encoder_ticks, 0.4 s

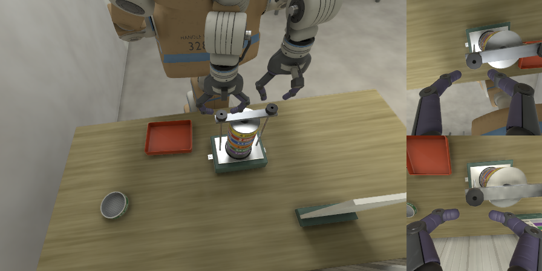R joints 133 -8 -116 62 -84 51 79, 421 -78 344, 0 0 -100, 27 96 0, 45, tips 0 -31 130, 0 31 131. L joints 146 -8 -136 75 -48 65 -110, 420 83 360, 0 0 -100, -27 -96 0, 45, tips 0 31 146, 0 -30 147. Torso joints 466. Base. Camera 720 -190 774, -49 8 -87, 27 96 -6
3563,1954,724,2759,1095,2623,2947,45,0,-31,130,0,31,131,3707,1952,500,2904,1497,2782,800,45,0,31,146,0,-30,147,466,0,0,2048

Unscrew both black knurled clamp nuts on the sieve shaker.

3559,1970,739,2799,1115,2606,3041,46,0,-31,130,0,32,131,3699,1947,488,2904,1522,2778,761,45,0,31,147,0,-31,147,467,0,0,2048
